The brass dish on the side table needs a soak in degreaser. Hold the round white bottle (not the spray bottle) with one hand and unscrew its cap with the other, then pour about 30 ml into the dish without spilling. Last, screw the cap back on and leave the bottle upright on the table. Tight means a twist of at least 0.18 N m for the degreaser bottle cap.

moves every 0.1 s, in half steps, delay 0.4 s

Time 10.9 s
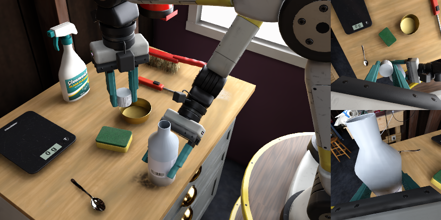C541 R501661375451557434420500560071e584552441 L478616389501600500591499542035e553535339

R503474501 L464532514
R503480501 L482528508
R503488501 L492516502
hold
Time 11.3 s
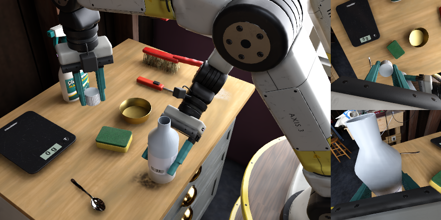C541 R501657375451557434420500560071e586550440 L459623396501600500591499542035e536546350

hold
hold
hold
R499484511
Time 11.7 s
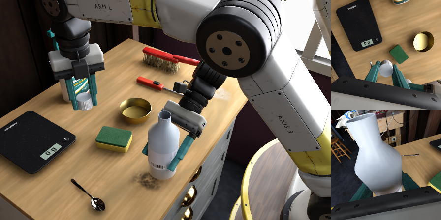C541 R501654375451557434420500560071e588547438 L455628397500600500591500542035e531551353

R495470525497502499500
R490472547491508490500
R482486569484516482500
R479496578477524474500
R480502576471528469500
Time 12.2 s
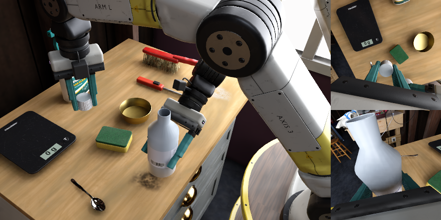C541 R501652377451557434420501560071e589547438 L455628397500600500591500542035e531551353

R482502569465530469500
R482502562463530470500
R486502553463528470500
R489500544461528471500
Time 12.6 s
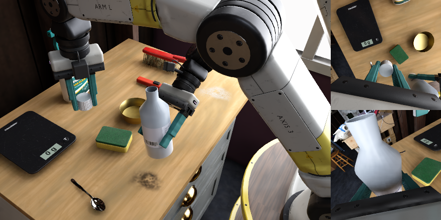C541 R496649392450555433431522569071e591547440 L455628397500600500591500542035e531551353

R492498528460526469500
R495498512460524469500
R499504492460524469500
R501508483462522468500
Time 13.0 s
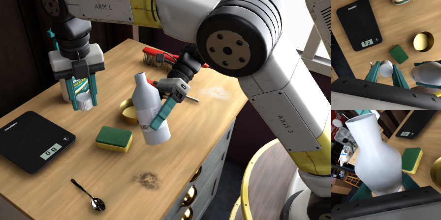C541 R492650405448548429456556570071e588552446 L455628397500600500591500542035e531550352

R500506481467518469500
R499502484472516471500
R498500488477514474500
R498498492482510478500
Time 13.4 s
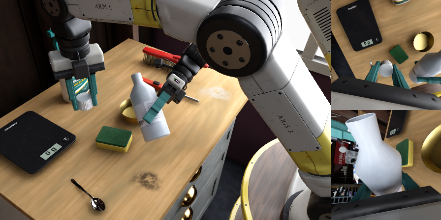C541 R491651406445539426486583554071e585556450 L455628397500600500591500542035e531550352

R498496494487508485500
R501496496491506490500
R501496497496502495500
R502498499499500498500
